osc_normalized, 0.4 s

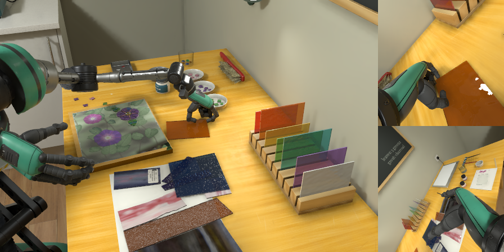R 491 17 343, 33 90 -30, 88 -40 -24, 96, tips 15 -12 123, 21 106 124, 4 106 125, -13 107 122, -28 104 102. L 443 649 -2, -8 -6 -100, -81 -57 10, 22, tips 16 -21 106, 17 -72 108, 6 -44 74, -10 -40 66, -21 -39 59. Camera 1001 -409 816, -41 71 -57, 87 49 -2

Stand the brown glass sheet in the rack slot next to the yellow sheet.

[0.000, 0.000, 0.000, 0.000, 0.000, 0.000, -1.00, 0.000, 0.000, 0.000, 0.000, 0.000, 0.000, 0.000, 0.000, 0.000, 0.000, 0.000, 0.000, 0.000, 0.000, 0.000, -0.022, -0.002, -0.002, -0.005, 0.004, 0.036, 0.54, 0.000, 0.000, 0.000, -0.001, -0.001, 0.007, 0.000, 0.000, 0.000, 0.000, 0.000, 0.000, 0.000, 0.000, 0.000]
